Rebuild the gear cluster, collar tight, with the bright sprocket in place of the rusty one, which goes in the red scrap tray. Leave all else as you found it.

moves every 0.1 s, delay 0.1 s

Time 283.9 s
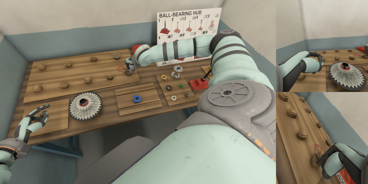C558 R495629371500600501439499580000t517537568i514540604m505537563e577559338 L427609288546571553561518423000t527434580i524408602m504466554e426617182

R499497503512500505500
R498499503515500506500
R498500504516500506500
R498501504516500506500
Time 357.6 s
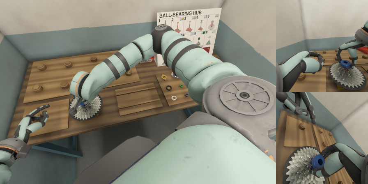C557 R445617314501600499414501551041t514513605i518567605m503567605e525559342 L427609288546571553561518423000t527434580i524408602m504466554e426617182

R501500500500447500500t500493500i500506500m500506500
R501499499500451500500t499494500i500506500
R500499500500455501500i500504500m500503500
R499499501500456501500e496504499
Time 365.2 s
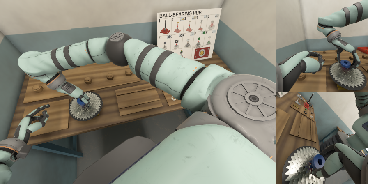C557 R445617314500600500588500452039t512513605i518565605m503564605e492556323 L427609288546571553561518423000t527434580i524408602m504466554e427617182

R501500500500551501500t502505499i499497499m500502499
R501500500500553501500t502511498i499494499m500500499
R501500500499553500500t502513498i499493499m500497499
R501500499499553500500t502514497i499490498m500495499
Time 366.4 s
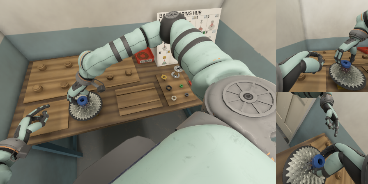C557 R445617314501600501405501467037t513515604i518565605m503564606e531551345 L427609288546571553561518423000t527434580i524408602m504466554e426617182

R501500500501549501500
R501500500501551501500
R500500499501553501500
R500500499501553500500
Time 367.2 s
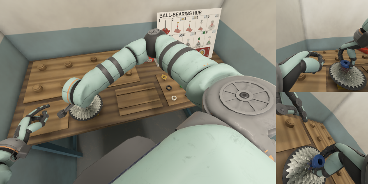C557 R445617314500600500439500579037t513514605i518565605m503564606e519562340 L427609288546571553561518423000t527434580i524408602m504466554e427617182

hold
R501500500500497500500t501508499i500494499m500497499
R501500500500492500500t500501500i500499500m500499500
R501500499500481500500t500499500i500501500m500501500
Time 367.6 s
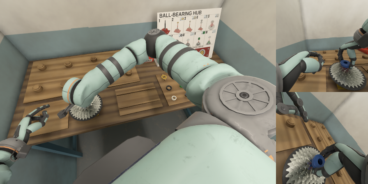C557 R445617314500600500436500577038t513514605i518565605m503564606e519562340 L427609288546571553561518423000t527434580i524408602m504466554e427617182

R501500499500464500500t499499500i500502500m500502500
R501500499500451500500t499498500i500502500m500503500
R501500499500447500500t499498500i500503500m500503500
R501500499499448500500t500493500i500507500m500507500
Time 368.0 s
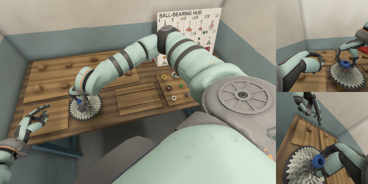C558 R445617314501600501402501520043t513511605i518568605m503567606e531559344 L427609288546571553561518423000t527434580i524408602m504466554e426617182

R501500499499451500500t500494500
R500500501499453500500i500503500
R500500502500454500500
R499499500499453501500
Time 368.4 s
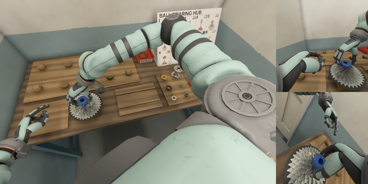C558 R445618314501600501410502457054t513506605i518573605m503573606e532552345 L427609288546571553561518423000t527434580i524408602m504466554e426617182

R500499499499450500500
R501500498499448500500
R500500498499447500500
R500500498500447500500
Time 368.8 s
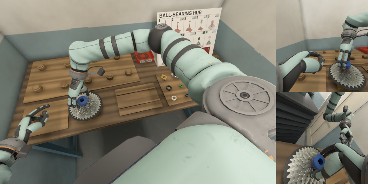C558 R445617314500600500464500407054t513506605i518573605m503573606e523559342 L427609288546571553561518423000t527434580i524408602m504466554e426617182

R500500498501447500500
R501500499501447500500e456493476
R501500499501447500500
R501500499502447500500
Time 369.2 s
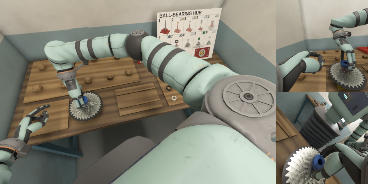C557 R445617314499600499542499409055t513506605i518573605m503573606e505560333 L427609288546571553561518423000t527434580i524408602m504466554e427618182

R501500500502448499500
R501500500502450499500
R501500500502467500500
R501500500502488500500
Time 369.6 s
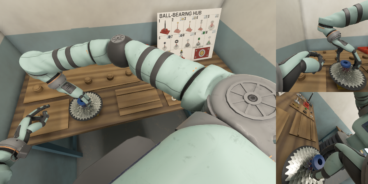C557 R445617314500600499593500462055t513506605i518573605m503573606e492558323 L427609288546571553561518423000t527434580i524408602m504466554e427617182

hold
hold
R501500500500506500500t500501500i499498500m500498500
R501500499500514500500t500507500i499492500m500492500
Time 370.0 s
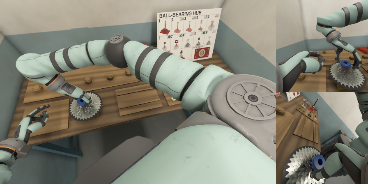C557 R445617314500600500594500465054t513506605i518573605m503573606e491557322 L427609288546571553561518423000t527434580i524408602m504466554e427617182

R501500499501530500500t500511500i500488500m500488500
R501500500500545500500t500511500i500488500m500488500
R501500500500551500500t500510500i500495500m500494500
R501500500500552500500t501501499i500498499m500499499e535503526
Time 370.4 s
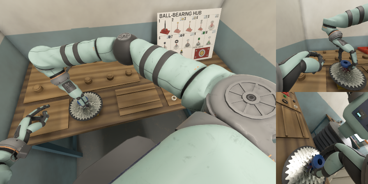C557 R445617314500600500564500423039t512512605i518564606m503563606e496558327 L427609288546571553561518423000t527434580i524408602m504466554e427617182

R501500501500553501500t502506499i499495499m501498499
R501500500500553501500t502512498i499491498m501496498
R502500500500553501500t502514498m500495498e545499522
R502500500499553501500t502514497i499489498m500493498
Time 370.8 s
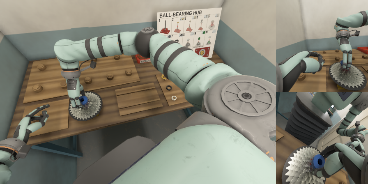C558 R445617313501600501489501401038t512513605i518564605m504563605e513560337 L427609288546571553561518423000t527434580i524408602m504466554e426617182

R502500500499553501500t503514498
R502500500500552500500
R502500500500549501500
R502500500500546501500
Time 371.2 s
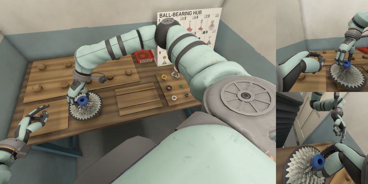C558 R445617314501600501422502438037t512514604i518564605m503563605e529555344 L427609288546571553561518423000t527434580i524408602m504466554e426617182

R503500498500544500500e509497502
R503500498500546500500
R502500499500549501500
R501500499501552501500
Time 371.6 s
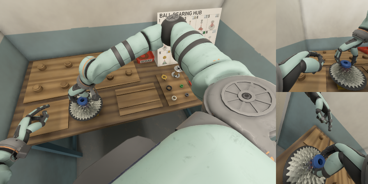C558 R445617314502600500400502502038t512514604i518564605m503564605e533553345 L427609288546571553561518423000t527434580i524408602m504466554e427617182

R501500499501553501500
R501500499501553501500
R501499498501543501500
R500499498502521500500
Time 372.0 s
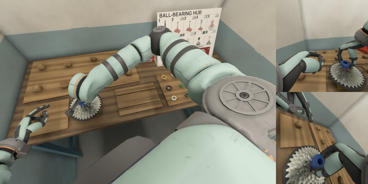C558 R445617314500600499431501572037t513514604i518564605m503563605e523560341 L427609288546571553561518423000t527434580i524408602m504466554e426617182

hold
R501499499501501500500
hold
hold
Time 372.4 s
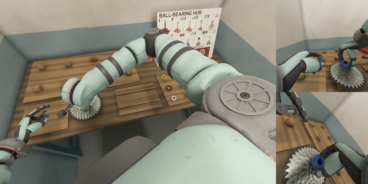C558 R445617314500600500439500579037t512513605i517564605m503563605e519561340 L427609288546571553561518423000t527434580i524408602m504466554e426617182

R501500499500494500500t502508499i500494499m500497499
R501500499500486500500t500501500i500499500m500499500
R501500498500470500500t500499500i500501500m500501500
R501500498500455500500t499498500i500502500m500502500
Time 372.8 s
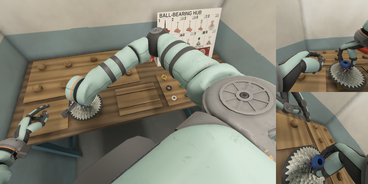C558 R445617314500600500427500569039t513513605i517565605m503564605e521561341 L427609288546571553561518423000t527434580i524408602m504466554e426617182

R501500499500449500500t499498500i500502500m500502500
R501500499500448500500t499497500i500502500m500502500e520479508
R501500499499450500500t500494500i500506500m501508500
R501500500499454500500i500506500m501509500
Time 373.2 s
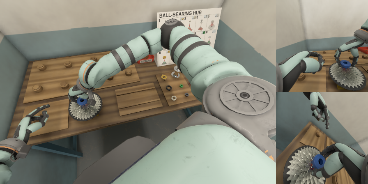C558 R445618313501600500401501490046t513509605i517569605m503568605e532553345 L427609288546571553561518423000t527434580i524408602m504466554e426617182

R500500501500456500500i500504500m501509500e496495500
R499499501500456500500m500502500e494518497
R500499500499453500500m500499500
R501500499499450500500
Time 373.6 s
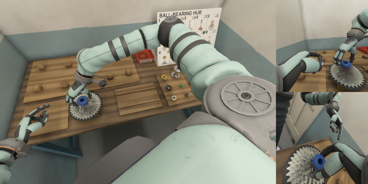C558 R445617314501600501423501436055t513506605i518573605m503575605e531554345 L427609288546571553561518423000t527434580i524408602m504466554e426617182

R500500498499448500500
R500500498500447500500m500499500
R500500498500447500500
R501500499501447500500
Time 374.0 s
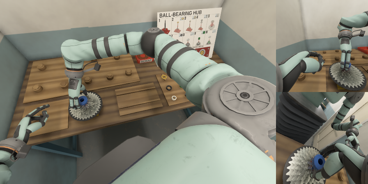C558 R445617314500600499501499400055t513506605i518573605m503573605e513561337 L427609288546571553561518423000t527434580i524408602m504466554e426617182

R501500499501447500500
R501500499501447500500e460490474
R501500499502447500500
R501499500502448500500
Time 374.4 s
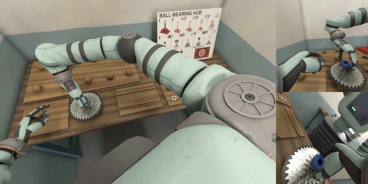C558 R445617313499600498566499425055t513506605i518573605m503573605e500559329 L427609288546571553561518423000t527434580i524408602m504466554e427618182

R501500500502456499500
R501500500502476499500e490494491
R501500500
R501500500501499500500
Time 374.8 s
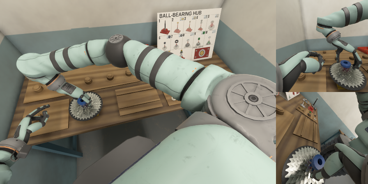C557 R445618314500600499594499466055t513506605i518573605m503573605e491557322 L427609289546571553561518423000t527434580i524408602m504466554e427617182

hold
R501500500501502500500t500504500i500496500m500495500
R501500500501508500500t500510500i500491500m500490500
R501500499500518500500t500511500i500489500m500488500
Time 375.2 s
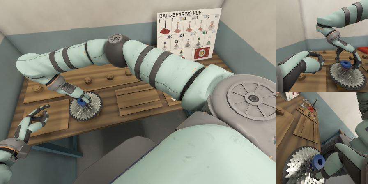C557 R445618314500600500592500462048t513509605i517569606m503569606e491557323 L427609288546571553561518423000t527434580i524408602m504466554e427617182

R501500499500535501500t500511500i500489500m500489500
R501500500500548501500t500498500i500499500m500494500
R502500500500552500500t501503499i500497499m500499499
R501500501500553500500t502509498i500494498m500498498e536503526
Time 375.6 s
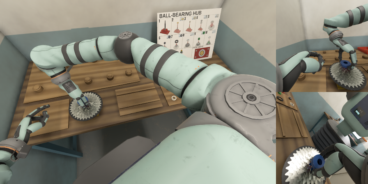C557 R445618314500600500559500419039t512511605i518565606m503562606e497558328 L427609288546571553561518423000t527434580i524408602m504466554e427617182

R500500501500553500500t502515497i500491498m500497498
R501500500500553501500t502514498m500495499
R502500500500553501500i499490499m500494499e545499521
R502500500499552501500
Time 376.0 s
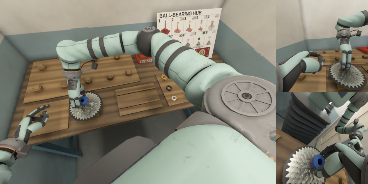C557 R445618314501600501483501401038t512514604i518564605m503563605e514559338 L427609288546571553561518423000t527434580i524408602m504466554e427617182

R501500500499552501500t503513498
R501500500500551501500e526476511
R502500500500547501500
R502501500500542501500e508474504
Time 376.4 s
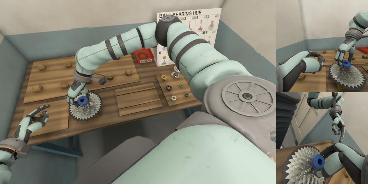C558 R445618314501600501419501442037t513514604i518564606m503563605e528553344 L427609288546571553561518423000t527434580i524408602m504466554e426617182

R503501498500541500500e507502501
R503500498500544500500
R502500499500547501500
R501500499500550501500
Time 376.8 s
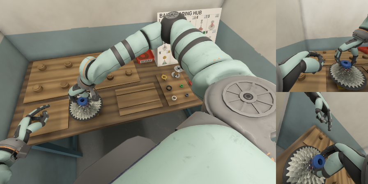C558 R445618314501600500400501503037t512514604i518565606m503564606e532551345 L427609288546571553561518423000t527434580i524408602m504466554e427617182

R501500499501553500500
R501500499501553500500
R501500499501543501500
R500500499502522500500
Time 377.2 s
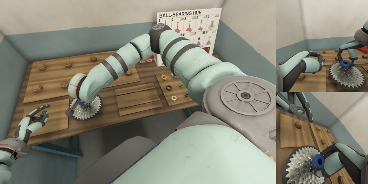C558 R445618314500600499431501572037t513514604i518564606m503563605e523558342 L427609288546571553561518423000t527434580i524408602m504466554e427617182

hold
R501500499
hold
R501500499500497500500t501507499i500494499m500497499
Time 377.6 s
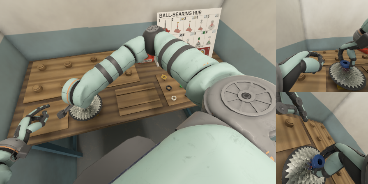C558 R445618314500600500439500579037t513514604i518564606m503563605e518559340 L427609288546571553561518423000t527434580i524408602m504466554e426617182

R501500499500492500500t500501500i500499500m500499500
R501500499500481500500t500499500i500501500m500501500
R501500498500464500500t499499500i500502500m500502500
R501500499500452500500t499498500i500502500m500503500e531490511
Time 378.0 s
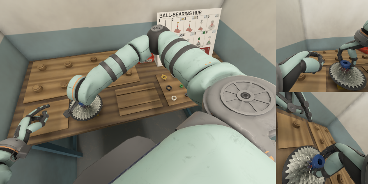C558 R445618314500600500423500564040t513512604i518566606m503564606e521559341 L427609288546571553561518423000t527434580i524408602m504466554e427617182

R501500499499447500500t499497500i500502500m500503500
R501500499499449500500t500493500i500507500m501509500
R501500499499453500500t500495500m501509500
R501500500499457500500m501508499
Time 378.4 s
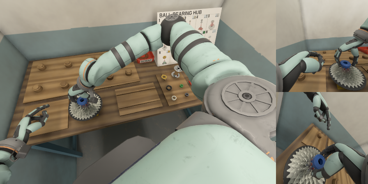C558 R446618313501600500400501492050t513508604i518571606m503570606e532553345 L427608288546571553561518423000t527434580i524408602m504466554e426617182

R499500502500458500500i500501500m500502500e496501499
R499500501500457500500m500499500
R500500499499454500500
R501500498499450500500
